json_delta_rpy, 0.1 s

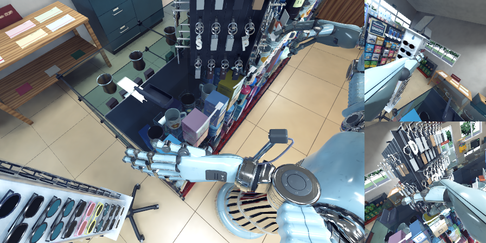R 351 -262 1045, 41 78 -47, 86 -50 -9, 87, tips 73 58 115, 26 167 122, 7 154 127, -11 80 116, -26 93 126. L 433 226 1059, 75 -54 -39, -59 -80 -3, 54, tips 58 -140 61, 29 -204 87, 5 -218 91, -19 -206 87, -44 -175 76. Camera 301 339 1428, 35 -34 -87, -76 -64 -5

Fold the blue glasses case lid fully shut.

{"right": {"position": {"x": -0.6, "y": 0.0, "z": -8.0}, "grip": 0.77, "ring": {"ring_x": 0.4, "ring_y": -2.6, "ring_z": -2.2}, "little": {"little_x": 0.8, "little_y": -3.4, "little_z": -0.7}}, "left": {"position": {"x": 0.1, "y": 0.0, "z": -8.1}}}
